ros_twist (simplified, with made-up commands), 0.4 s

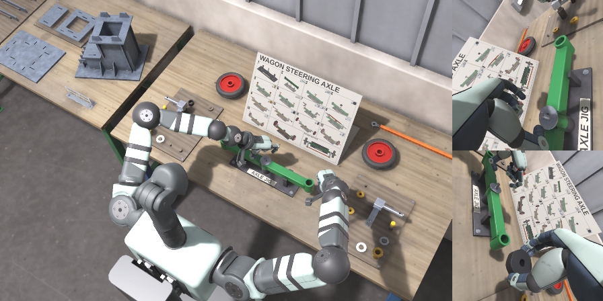R 493 -250 160, 1 1 -100, 77 64 1, 38, tips 13 13 104, 20 63 106, 5 64 105, -9 35 49. L 525 -3 117, 3 -3 -100, -77 64 -4, 33, tips 13 -8 92, 13 -70 93, 5 -37 62, -8 -34 55. Base. Camera -228 -553 1743, 37 36 -86, 55 -83 -11

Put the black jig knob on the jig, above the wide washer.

right_twist: {linear: {x: 0.000, y: 0.000, z: 0.000}, angular: {x: 0.00, y: 0.00, z: 0.00}}
right_gripper: {position: 0.023}
right_thumb: {thumb_x: 0.000, thumb_y: 0.000, thumb_z: 0.000}
right_index: {index_x: 0.000, index_y: 0.000, index_z: 0.000}
right_middle: {middle_x: 0.000, middle_y: 0.000, middle_z: 0.000}
right_ring: {ring_x: 0.000, ring_y: 0.000, ring_z: 0.000}
left_twist: {linear: {x: -0.013, y: 0.078, z: 0.060}, angular: {x: 0.00, y: 0.01, z: 0.13}}
left_gripper: {position: 0.033}
left_thumb: {thumb_x: 0.000, thumb_y: 0.000, thumb_z: 0.000}
left_index: {index_x: 0.000, index_y: 0.000, index_z: 0.000}
left_middle: {middle_x: 0.000, middle_y: 0.000, middle_z: 0.000}
left_ring: {ring_x: 0.000, ring_y: 0.000, ring_z: 0.000}
cmd_vel: {linear: {x: 0.000, y: 0.000}, angular: {z: 0.000}}
